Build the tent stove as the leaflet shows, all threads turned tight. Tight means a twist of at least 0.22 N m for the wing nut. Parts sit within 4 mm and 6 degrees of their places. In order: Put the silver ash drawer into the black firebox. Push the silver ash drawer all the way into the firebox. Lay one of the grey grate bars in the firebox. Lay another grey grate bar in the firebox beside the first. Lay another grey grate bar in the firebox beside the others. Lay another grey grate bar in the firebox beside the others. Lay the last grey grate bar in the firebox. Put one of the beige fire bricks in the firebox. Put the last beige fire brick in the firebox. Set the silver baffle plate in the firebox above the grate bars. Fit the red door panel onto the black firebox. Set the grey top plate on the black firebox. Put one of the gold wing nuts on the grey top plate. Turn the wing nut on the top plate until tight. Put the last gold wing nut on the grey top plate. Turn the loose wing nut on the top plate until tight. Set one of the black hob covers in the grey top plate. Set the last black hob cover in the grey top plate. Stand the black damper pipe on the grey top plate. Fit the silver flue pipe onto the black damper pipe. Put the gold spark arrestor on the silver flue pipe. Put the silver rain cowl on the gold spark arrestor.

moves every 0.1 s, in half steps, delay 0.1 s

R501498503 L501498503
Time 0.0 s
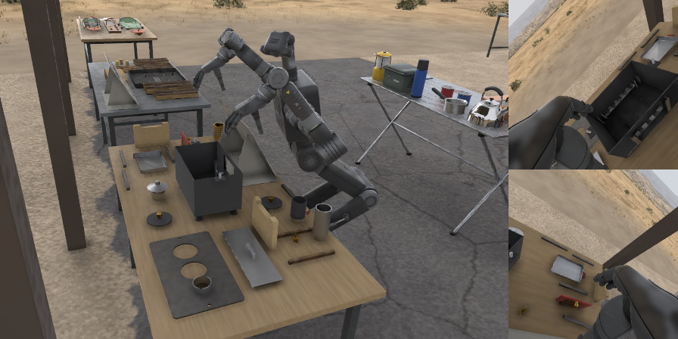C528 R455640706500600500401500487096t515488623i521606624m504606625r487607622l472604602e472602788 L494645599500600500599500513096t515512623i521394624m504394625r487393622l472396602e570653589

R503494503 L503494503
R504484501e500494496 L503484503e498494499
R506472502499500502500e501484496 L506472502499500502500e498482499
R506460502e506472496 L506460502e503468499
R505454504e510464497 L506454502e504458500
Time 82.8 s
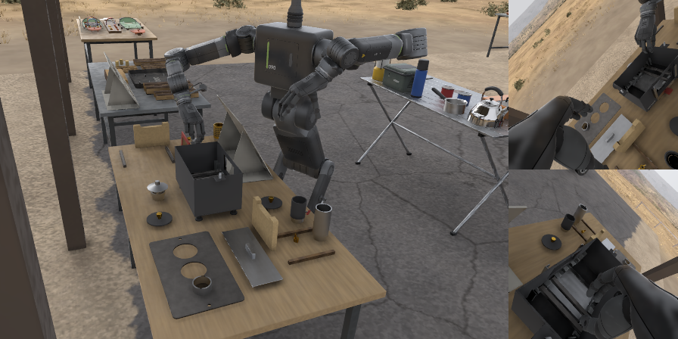C528 R445669636500600499561499421028t515526624i524568625m506568625r490540566l479539560e416616730 L536615560500600500599500512096t515512623i521394624m504394625r487393622l472396602e626565601

R446504589500462500500
R448510589502460501500e500484549
R448518589502460501500e502484546
R450526590500460500500
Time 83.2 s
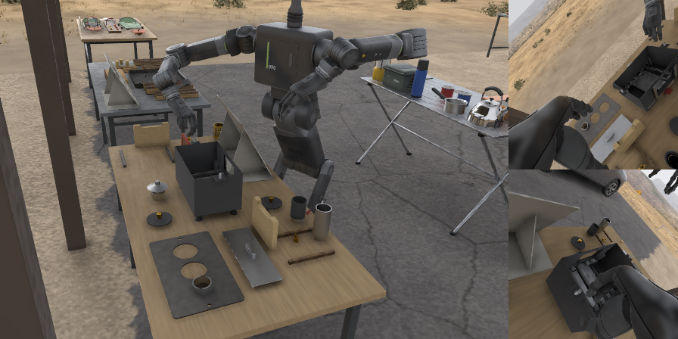C528 R435670653500600499579499439028t515526624i524568625m506568625r490540566l479539560e416613742 L536615560500600500599500512096t515512623i521394624m504394625r487393622l472396602e626565601

R452532591500460500500
R455538588500460500500
R456546586502458501500
R459552585502458501500
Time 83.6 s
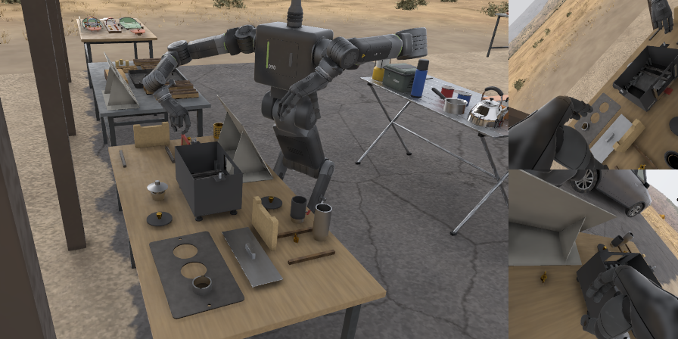C528 R425676670500600499592499462028t515526624i524568625m506568625r490540566l479539560e417612749 L536615560500600500599500512096t515512623i521394624m504394625r487393622l472396602e626565601

R462554582502460501500
R465560579500460500500
R467562575500460500500
R467568575500458500500
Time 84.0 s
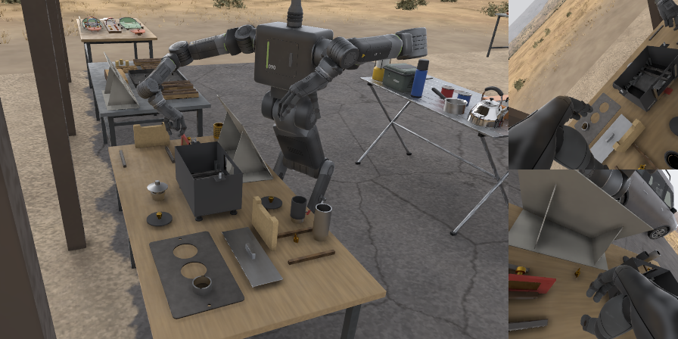C528 R417686686501600500599499488028t515526624i524568625m506568625r490540566l479539560e418614752 L536615560500600500599500512096t515512623i521394624m504394625r487393622l472396602e626565601

R469568574499458502500e502512494
R470572572501460503500
R472570566501460503500
R476568562500462500500
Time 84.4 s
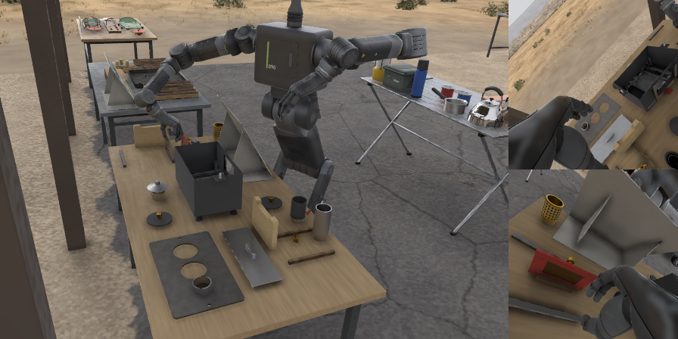C528 R410700700500600500599500516028t515526624i524568625m506568625r490540566l479539560e418617751 L536615560500600500599500512096t515512623i521394624m504394625r487393622l472396602e626565601

R478560556500466500500
R486538535500478500500
hold
hold
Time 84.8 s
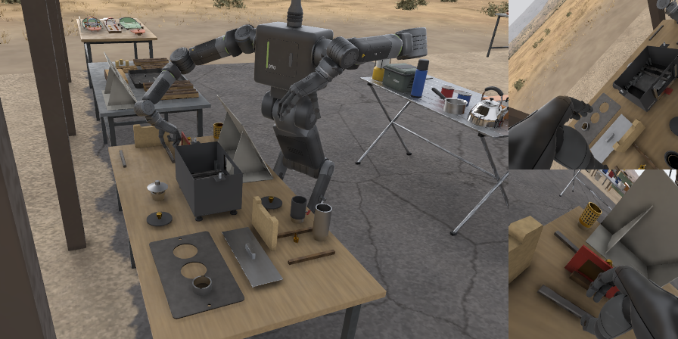C528 R406712710501600500593499537028t515526624i524568625m506568625r490540566l479539560e420621749 L536615560500600500599500512096t515512623i521394624m504394625r487393622l472396602e626565601

hold
R500498500
hold
R500500500
R501500498
R501500498
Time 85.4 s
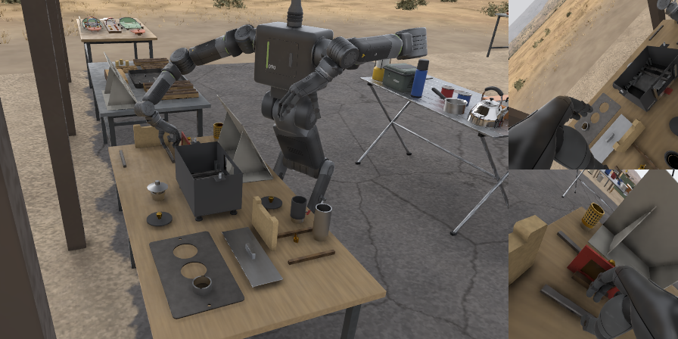C528 R406712710500600500593500537028t515526624i524568625m506568625r490540566l479539560e420621749 L536615560500600500599500512096t515512623i521394624m504394625r487393622l472396602e626565601

hold
hold
R500512500
R500526500
R500538500
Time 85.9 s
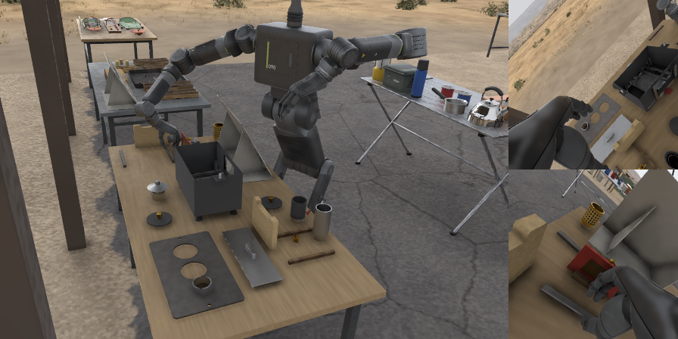C528 R406713710500600500593500537028t515526624i524568625m506568625r490540566l479539560e420622748 L536615560500600500599500512096t515512623i521394624m504394625r487393622l472396602e626565601

R500540500
R502534501
R502526501499500502500
R499514502
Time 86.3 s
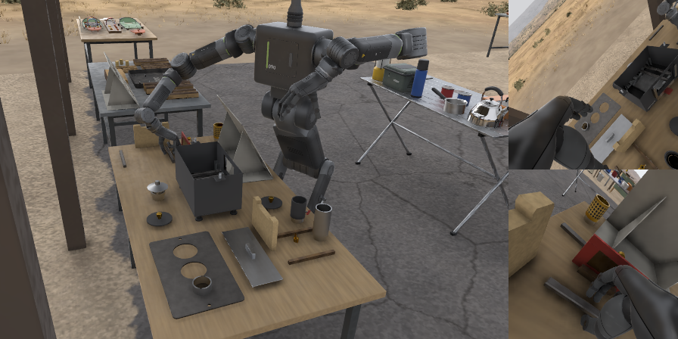C528 R406721710501600500593499537028t515526624i524568625m506568625r490540566l479539560e421627744 L536615560500600500599500512096t515512623i521394624m504394625r487393622l472396602e626565601

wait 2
R502500501
Rt500499500
Rt500505500i500496500m500495500
hold
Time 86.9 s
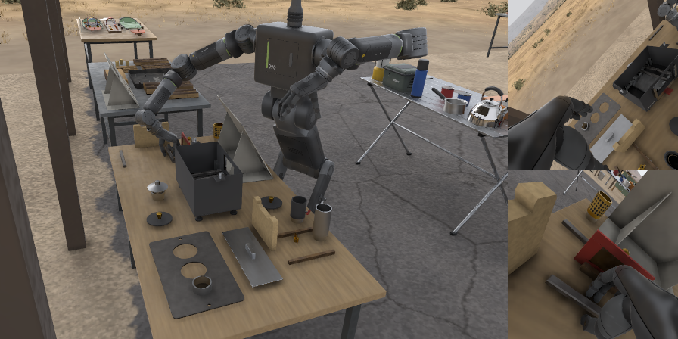C528 R406722710500600500593500537027t515526624i524568625m506568625r490540566l479539560e422627744 L536615560500600500599500512096t515512623i521394624m504394625r487393622l472396602e626565601

Ri500496500m500495500
Rt500505500i500496500m500495500
Rt500505500i500496500m500495500
Rt500506500i500496500m501500500
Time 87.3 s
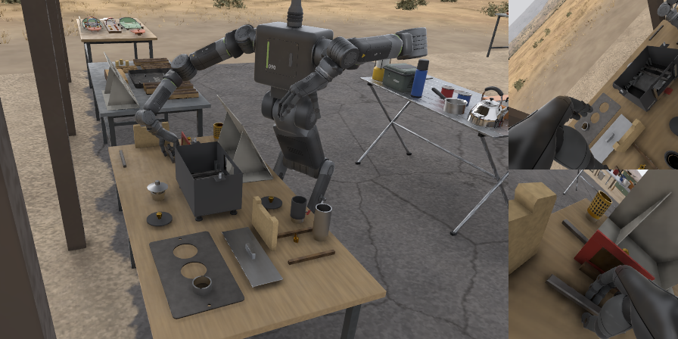C528 R406722710500600500593501537019t515529625i524563625m506562625r490540566l479539560e422627744 L536615560500600500599500512096t515512623i521394624m504394625r487393622l472396602e626565601

Rt500506499i500496500
Rt500507499i500495500
Rt500503499i500499500m500499500
Rt501512496i499496498m499494498r500500499l500500499
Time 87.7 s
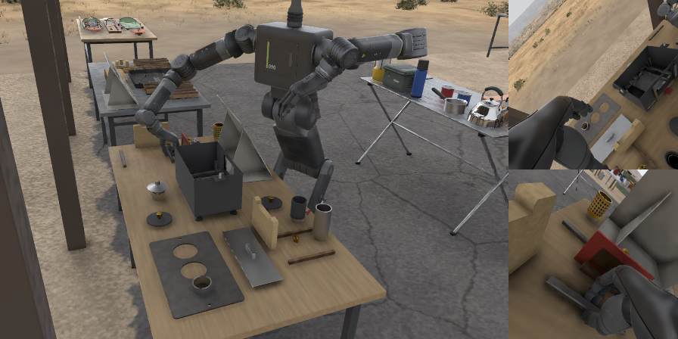C528 R406722710499600500593501537013t515533625i524559626m507562625r490540566l479539560e422627744 L536615560500600500599500512096t515512623i521394624m504394625r487393622l472396602e626565601

Rt502521492i498492496m499490496r500500497l501500497
Rt503526489i497488495m499488494
R502498501t503524490r500500497l501501497
R502496501m499489495r500500497l501500497
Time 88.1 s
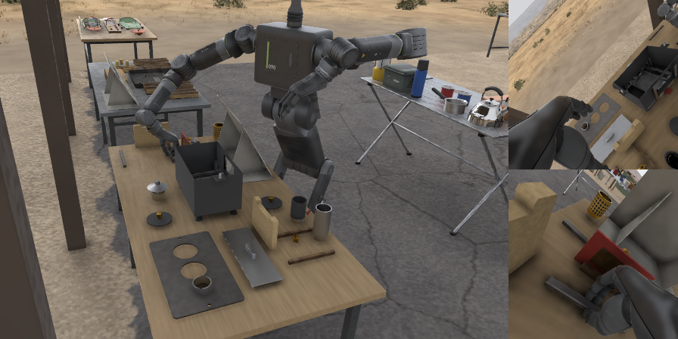C528 R406722710500600500593500537009t514536624i523559625m506559625r490540563l479539557e422628744 L536615560500600500599500512096t515512623i521394624m504394625r487393622l472396602e626565601

R500492500r500500497l500500498
R500486500r500500497l500500498
R500476500
R501464503i499487495r500501497l500501498
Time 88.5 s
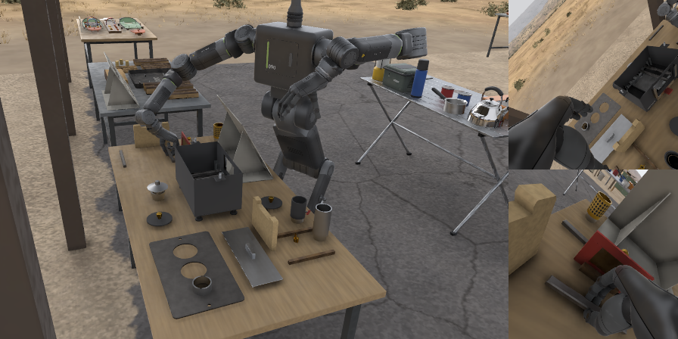C528 R406722710500600500593500537009t514536624i523559625m506559625r491540560l479539554e421627744 L536615560500600500599500512096t515512623i521394624m504394625r487393622l472396602e626565601

R499456502
R500454500
R500464500t503523491r499501499l500501499
hold
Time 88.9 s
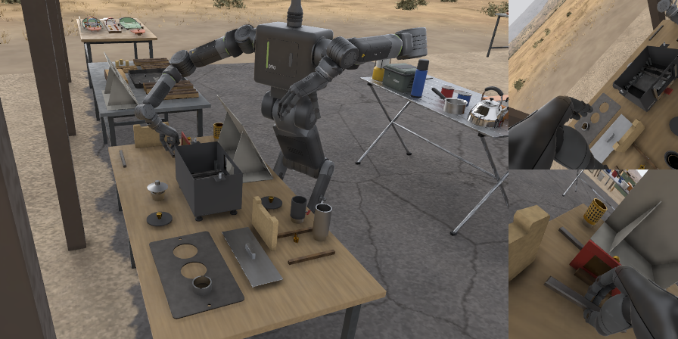C528 R406715710500600500593500537008t514536624i524559625m506560625r491541557l479540552e420623748 L536615560500600500599500512096t515512623i521394624m504394625r487393622l472396602e626565601

hold
Rr500502499l500501499
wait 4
R502496501
hold
hold
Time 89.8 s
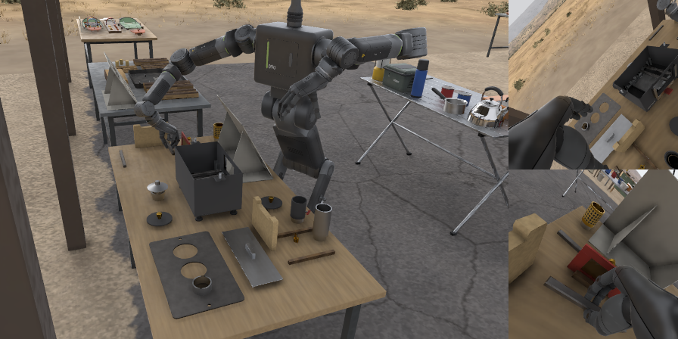C528 R406712710500600500593500537009t514536624i524559625m506560625r490543556l478542551e420622749 L536615560500600500599500512096t515512623i521394624m504394625r487393622l472396602e626565601

R502498501
hold
R501494496500502500500e495494496
R506480474500514500500
R511464449500526500500
R519452430500536500500
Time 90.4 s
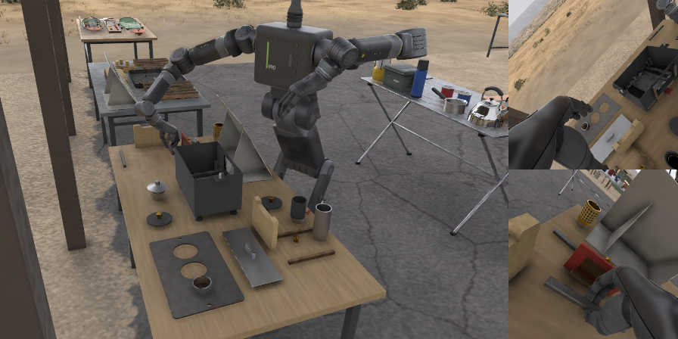C528 R407711707500600500595500532009t514536624i524559625m506560625r490543556l478542551e419621749 L536615560500600500599500512096t515512623i521394624m504394625r487393622l472396602e626565601

R521448423500540500500
R522444421500542500500
R523442419498542499500
R525438420498542499500
